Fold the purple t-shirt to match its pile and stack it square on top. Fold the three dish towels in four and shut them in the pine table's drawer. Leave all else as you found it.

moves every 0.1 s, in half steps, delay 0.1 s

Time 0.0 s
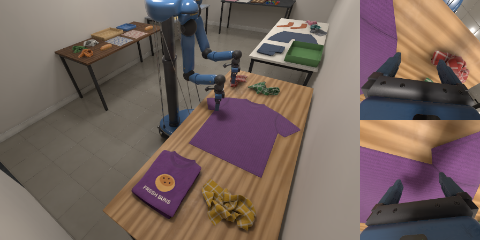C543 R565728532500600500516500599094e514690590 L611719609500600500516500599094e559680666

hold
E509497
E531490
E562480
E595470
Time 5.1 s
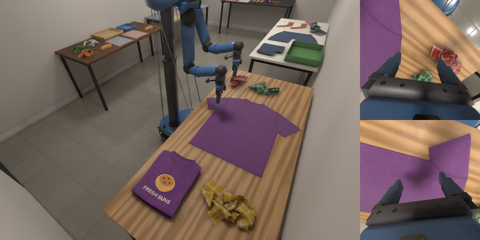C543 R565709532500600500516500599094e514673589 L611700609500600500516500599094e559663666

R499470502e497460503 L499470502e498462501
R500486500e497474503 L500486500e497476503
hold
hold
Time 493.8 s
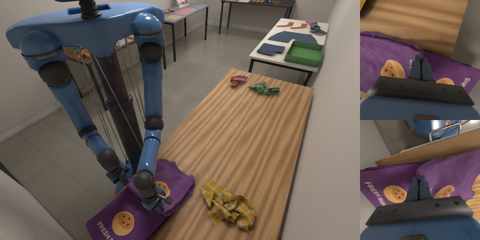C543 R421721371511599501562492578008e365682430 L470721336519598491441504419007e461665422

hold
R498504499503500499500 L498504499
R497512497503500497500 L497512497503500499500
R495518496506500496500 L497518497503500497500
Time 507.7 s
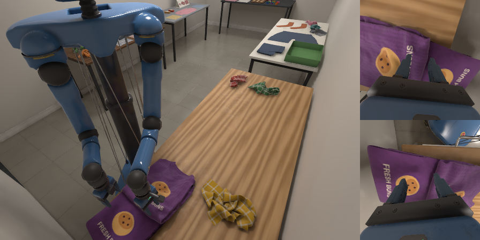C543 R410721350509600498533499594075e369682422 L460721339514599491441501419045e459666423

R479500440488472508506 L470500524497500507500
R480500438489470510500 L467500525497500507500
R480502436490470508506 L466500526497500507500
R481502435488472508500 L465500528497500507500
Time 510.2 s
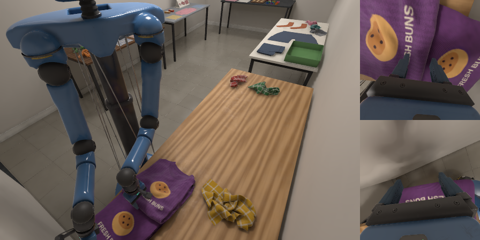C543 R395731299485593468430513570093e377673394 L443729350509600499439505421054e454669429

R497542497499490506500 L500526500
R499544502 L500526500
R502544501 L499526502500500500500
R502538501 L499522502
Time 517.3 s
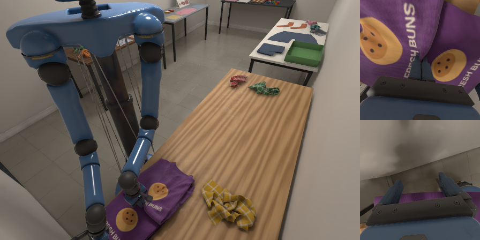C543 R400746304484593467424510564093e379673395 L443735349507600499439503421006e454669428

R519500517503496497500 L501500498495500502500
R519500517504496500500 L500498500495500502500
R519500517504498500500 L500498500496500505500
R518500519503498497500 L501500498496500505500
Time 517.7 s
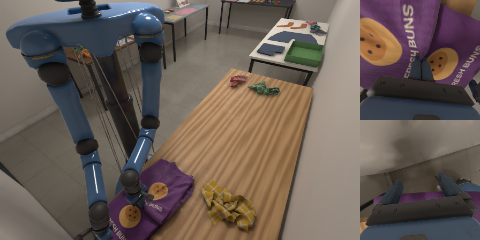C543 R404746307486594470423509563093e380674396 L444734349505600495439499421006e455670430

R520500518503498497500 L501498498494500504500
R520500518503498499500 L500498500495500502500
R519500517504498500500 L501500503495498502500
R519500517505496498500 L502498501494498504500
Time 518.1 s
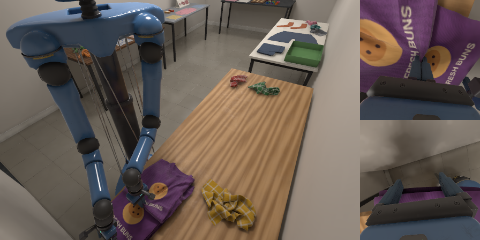C543 R408746311487595472423509563093e381674398 L444734349503600492439495421006e456671432

R520500518 L502500501496500505500
R520500518503498499500 L502500501497500503500
R520502518505498498500 L502498501495500502500
R522502519505498498500 L502498501494500504500
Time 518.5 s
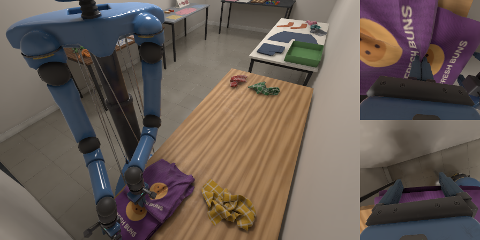C543 R412746314489596474422508562093e381675399 L444734349500599488440491421006e456672435

R522500519504496500500 L502500501496500505500
R518500514 L502500501497500503500
R513500510503498499500 L502500501
L502500501497500501500
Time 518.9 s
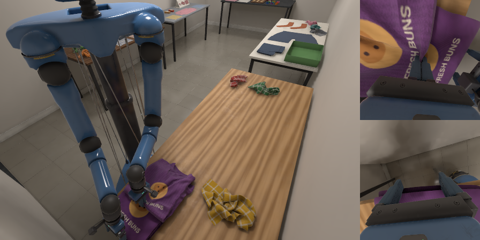C543 R416746317490597476421507561093e382675399 L445734349498599485440487421006e457674437

L500498500
hold
hold
hold
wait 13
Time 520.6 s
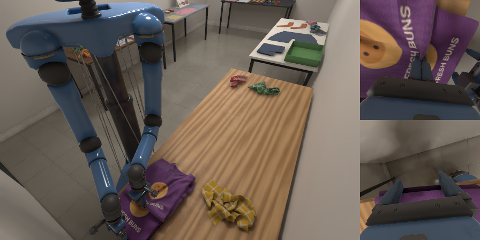C543 R417746318491597476421507561093e383675399 L445734349498599485440486421006e458674438

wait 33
R501500503503500499500 L500500500494500504500
R501500503505500498500 L500500500490500508500
R501500503506498496500 L501500503484500510500
R503500503507498494500 L502496501479500512500
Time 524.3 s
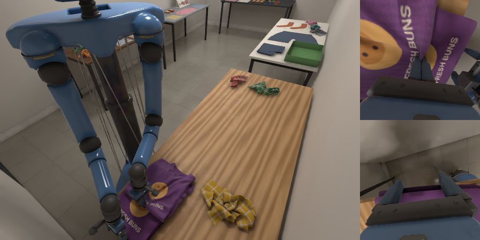C543 R417746318491597478421507561093e383675399 L445734349495598481440482422006e458675440

R505500504509498495500 L501496503477500516500
R504500506509498495500 L502498501477500516500
R504500506509498495500 L500498500478500514500
R505500504510498493500 L500496500478500514500
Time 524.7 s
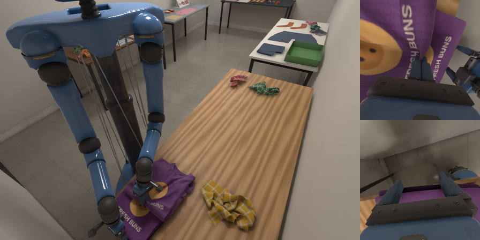C543 R417746318495599483421507561093e383674397 L445734350484593466443463426006e461679450

R505500504510498493500 L500496500477500516500
R506502505509498495500 L501498498478500514500
R506502507508498497500 L501498498484500510500
R506502507508496497500 L502498501490500508500
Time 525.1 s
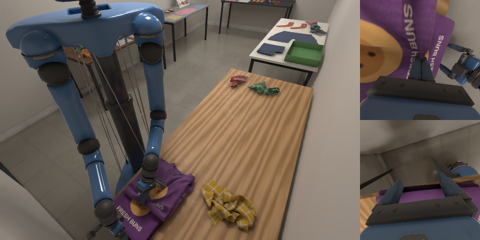C543 R418746319500599490421506561093e383673395 L445733350475583451449446434006e462681458

R507502508506496496500 L502500501493500506500
R511502509506498496500 L502500501494500504500
R512502512508498497500 L502500501
R514502513508496497500 L503500499497498503500
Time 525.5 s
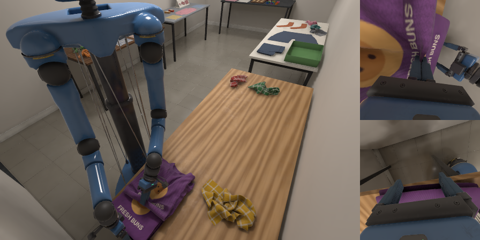C543 R420746320503600494420506560093e383672394 L446733350471579446451439437006e463681461

R518502514506496496500 L503498499496498505500
R519502517506498496500 L504500502
R519502517506498496500 L504500502497500503500
R520502518506498496500 L503500499496500505500
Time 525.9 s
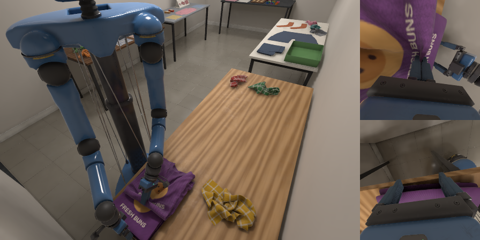C543 R423746323506600499419506558093e384672393 L446733350470577444453437438006e463681462

R523504521508498497500 L503498499496500505500
R525504522508496497500 L504498500497500503500
R527504523506496496500 L503500499497500503500
R526504525506498496500 L503500497497500503500
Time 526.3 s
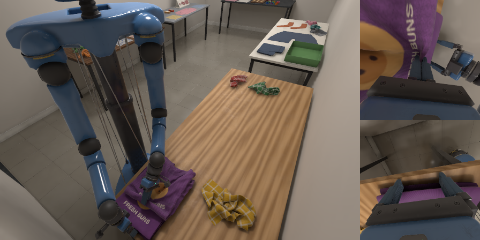C543 R428746326509600503418505557093e385672393 L447733350468575442455434440006e463681464

R528504526508498497500 L503500497497498503500
R530504527506498496500 L503500499497498503500
R530506527506498496500 L503498499497500503500
R530506527506498496500 L505498498496500505500
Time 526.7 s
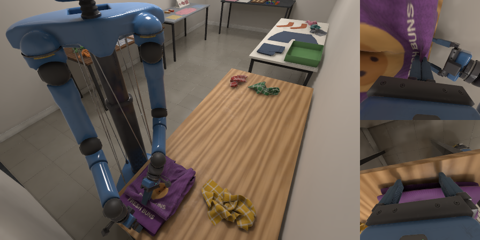C543 R434746331512599507417506556093e387672394 L447733349467573440457432441006e463681464

R525506522506498496500
R519504517505498498500 L501500498497500501500
R510504511
hold
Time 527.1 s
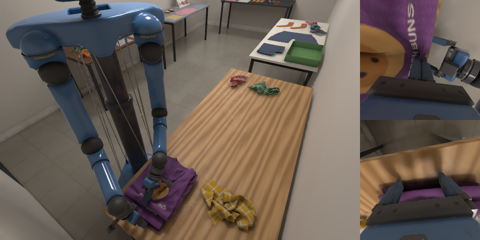C543 R439746335514598511417506555093e388671394 L448733349466571438458430443006e464681464

hold
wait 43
R504504506 L503500503
R507504508502500501500 L505500504
R513504510 L506500507
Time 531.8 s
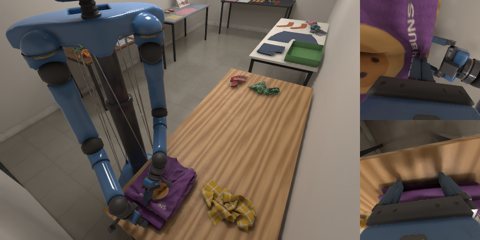C543 R439746336514598511417506555093e388671394 L448733349466571438458430443006e464682465

R514504513504500500500 L507500510
R516504514 L508500510
R516502514504502502500 L508500510
R514502513504502502500 L508500510
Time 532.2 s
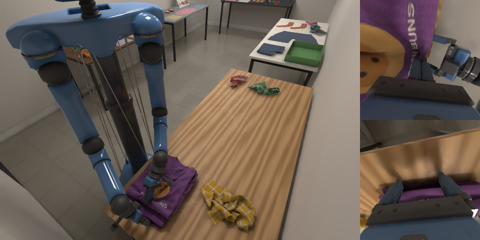C543 R442746338515598513417505555093e389671394 L450733351466571438458430443006e464682467

R514504513 L508500510
R514504513503500499500 L508500510
R514504513504502500500 L508500510
R515504511 L508500510
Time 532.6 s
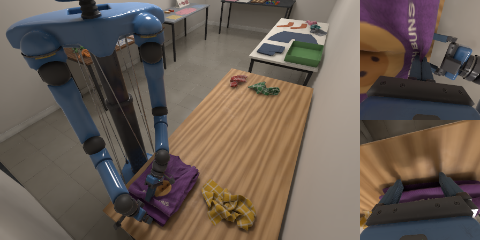C543 R445746340515598515417504556093e391670394 L451733354466571438458429443006e464682469

R517504512 L507500510
R516504514 L507502508
R516504514504500502500 L509502509
R516504514 L510502511
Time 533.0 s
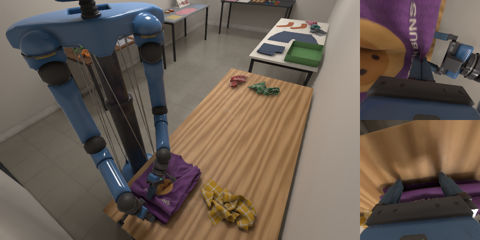C543 R448746342515598516417503556093e392670394 L453733356466571438458429443006e463682471

R514504513 L508502510
R511506509503502503500 L507500508
R509506509 L505500504
hold
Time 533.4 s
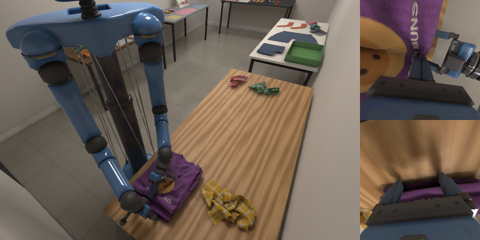C543 R450746344515597517418502557093e393669394 L455733358466571438458429443006e463682473

hold
hold
L502500501
hold
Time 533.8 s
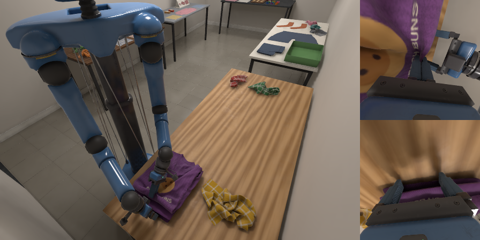C543 R451746344514597517418502557093e394669394 L455734358466571438458430443006e463682473

hold
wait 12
R495496496498502504500
R489484486496504505493
R481468474493512506500 L500500500505500498500
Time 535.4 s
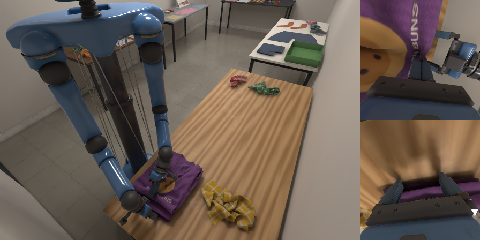C543 R450745344513598516418501558093e393670395 L455734358466571438458429443006e463682473

R472458470491518505488 L499500502511498494500
R465456471494524504500 L497500501516498490500
R460456473496528505490 L496500500519500487500
R459458475496530505500 L498500499522500486500
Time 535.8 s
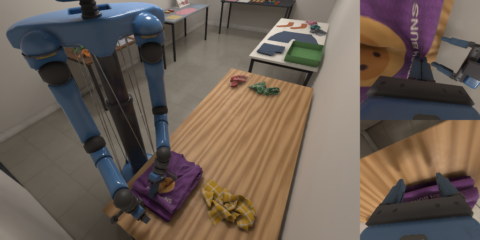C543 R443736337512599509428502570076e390671396 L455734359470578445455438436006e463682471

R455462478495530506494 L499500497523498484500
R456468480496530505500 L497502497523498484500
R457472483497530503496 L497502497524500486500
R456478487498532504500 L496502498524500485500
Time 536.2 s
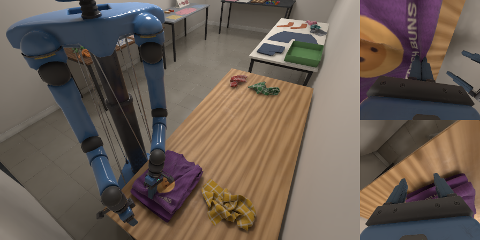C543 R434728332510599503446503584065e386673398 L455734358481589459449455427006e463681463

R457480489499534502496 L498504499527500484500
R455484493498534499500 L498504499527500484500
R452486494497534501495 L496504498528500482500
R453486497499534502500 L496504498528500482500
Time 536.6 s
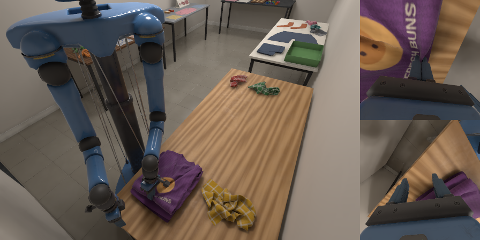C543 R424724330510600499470504595056e381675400 L454735358492597478445478420006e462679452

R452486500500532500496 L496502498527500484500
R449490501500532500500 L497504497527500484500
R450494504499532502500 L497504497525502483500
R461496504497526501500 L496502498521502488500
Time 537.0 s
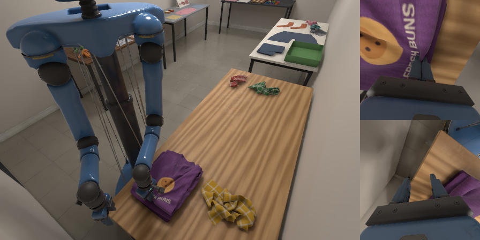C543 R413721330509600496496504600052e377677404 L454736357506600499443503418006e459674438

R472498503500518500500 L496500498515500491500
R486498502500510500500 L498500499
R497500501500502500497
R502500501500500500497 L500500500500500500500
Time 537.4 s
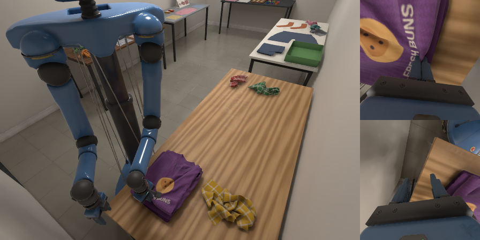C543 R407721331508600495507505600052e374678407 L453736357511599509443514419006e457670431

R500500500500500500497 L500500500
R500500500500500500497
hold
hold
hold
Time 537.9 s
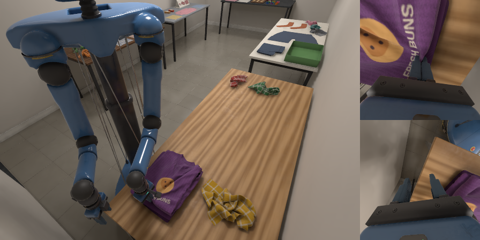C543 R408721331508600495507505600049e374678407 L453736357512599509443514419006e457670431

hold
L500500500500500500510
hold
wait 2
L500500500500500500508
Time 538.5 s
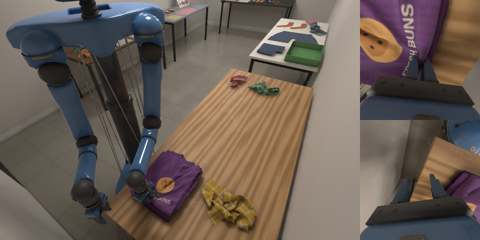C543 R408721331508600495507505600049e374678407 L453736357512599509443514419016e457670430

hold
L500498500500500500508
hold
L500500500500500500506
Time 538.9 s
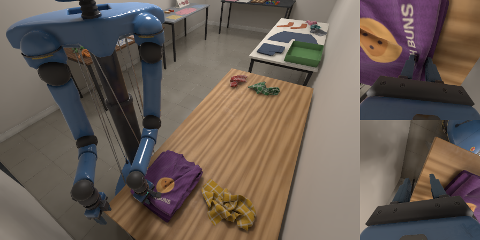C543 R408721331508600495507505600049e374678407 L453736357512599509443514419032e457670430

hold
hold
hold
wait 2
L497480501
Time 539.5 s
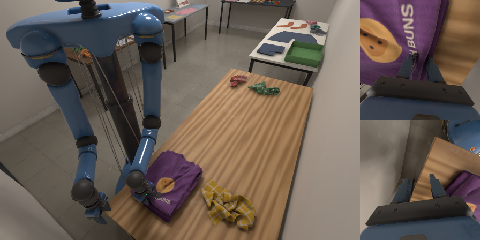C543 R408721331508600495507505600049e374678407 L453736357512599509443514419038e457670430

L496458498498500499503
L501444498496500498500
L508436497493500497500
L528434495487500494500
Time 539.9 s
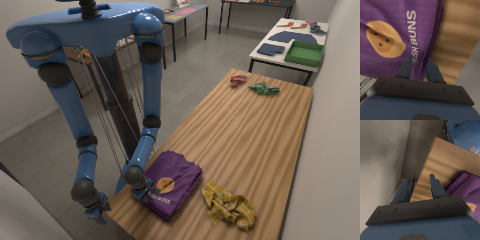C543 R408721331508600495507505600049e374678407 L453727356512599506444512418038e457671431

L549438494485500493500
L565444492483500494500
L573448493483500494503
L575460499485500493500
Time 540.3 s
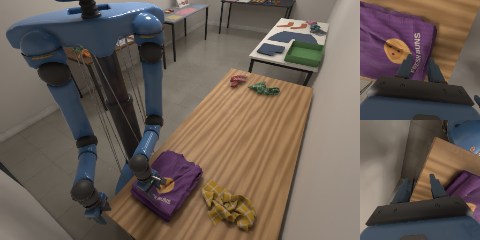C543 R408721331508600495507505600049e374678407 L465713355517598494444504417044e460673435

L571472503487500494500
L566482510492500494500
L562488517495500496500
L564490522497500497500
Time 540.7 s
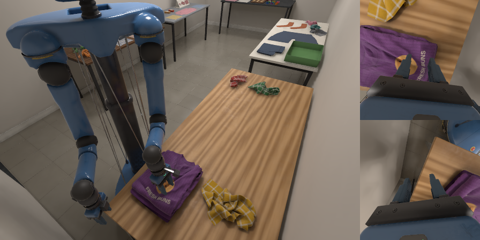C543 R408721331508600495507505600049e374678407 L480707356520597486444500417044e464675440

L566492528498500495500
L568492533498498495500
L570492538497498497500
L573494544497500497500
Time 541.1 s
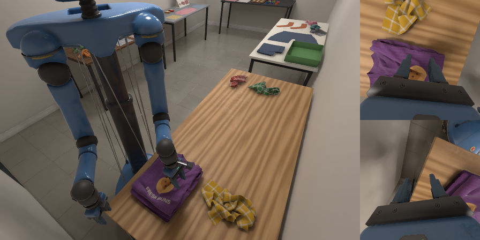C543 R408721331508600495507505600049e374678407 L495706363523596484444500417044e468677445

L570496545
L556498536499500497500
L539500526499500497500
L518500513
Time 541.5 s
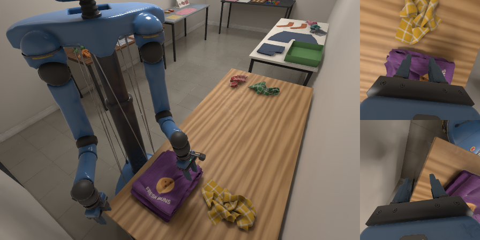C543 R408721331508600495507505600049e374678407 L509705371525595482444499417044e471679451

hold
hold
hold
hold
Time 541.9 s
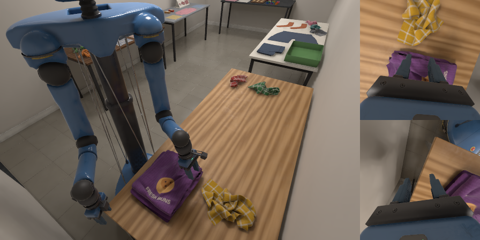C543 R408721331508600495507505600049e374678407 L511705372525595482444499417044e471679452

hold
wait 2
L493500510499492502500
L487500525498482504500
L481504537495472506500
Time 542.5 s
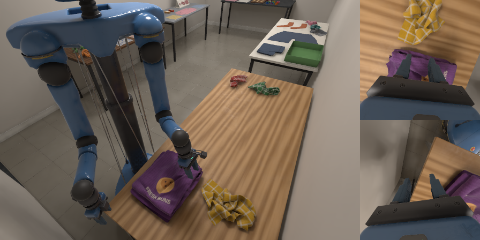C543 R408721331508600495507505600049e374678407 L510705374525595483448499415044e471679453

L476506544494466508503
L472506547496464509500
L472508547496464509500
L472510547495464511500
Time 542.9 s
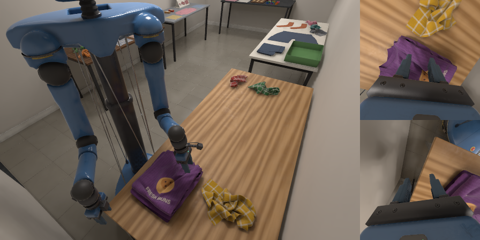C543 R408721331508600495507505600049e374678407 L503707385523596486475492403047e467681463

L471512546495464511500
L470512543494462508500
L468514542494462508500
L466514542496464509500
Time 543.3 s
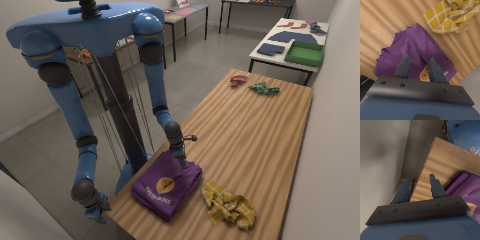C543 R408721331508600495507505600049e374678407 L497709394520597487501487401047e464682471

L464514541496464509500
L462516540498464510500
L461518542498464510500
L461520542499464508500
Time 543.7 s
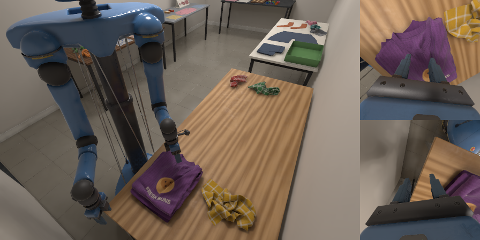C543 R408721331508600495507505600049e374678407 L489713403516598490530485406047e461682480

L460522541500464509503
L458524540500462509500
L458524540499462508500
L456526539498464510500
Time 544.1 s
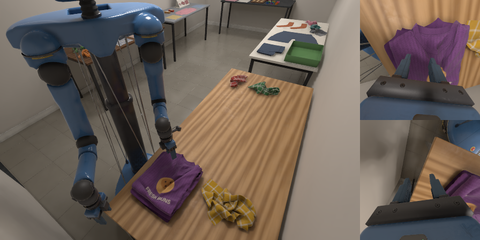C543 R408721331508600495507505600049e374678407 L480718412513599493556487418047e460681491

L457526538500466511500
L465522530499472506500
L476516520500480504500
L487508509500490504500
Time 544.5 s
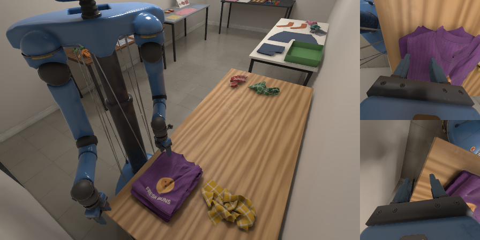C543 R408721331508600495507505600049e374678407 L472723419509599495574490434050e461678500

hold
L500498500500500500500
hold
L500502500
L498508504
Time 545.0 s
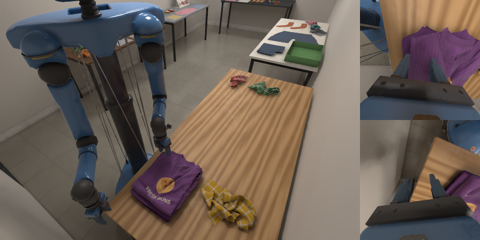C543 R408721331508600495507505600049e374678407 L471724420507600495576491436050e461678502

L497514507498498499497
L496522509497498497500
L496528509497498497500
L497532507499496497500
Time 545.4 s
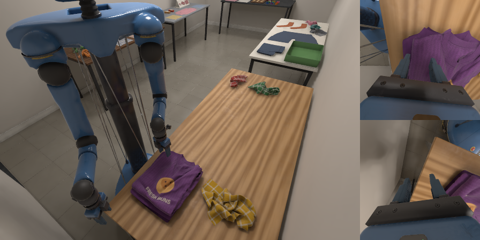C543 R408721331508600495507505600049e374678407 L470728422509599494577489437047e462677505

L498532505498496499500
L499532502
L500532500498500499500
L500526500
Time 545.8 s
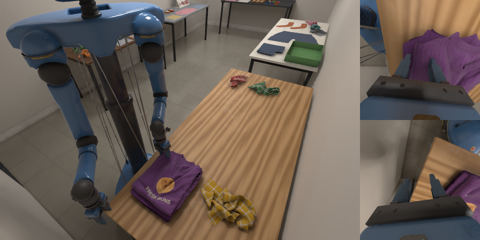C543 R408721331508600495507505600049e374678407 L469734422510599493578488439047e462676506

L500516500
L500508500
hold
R500500500
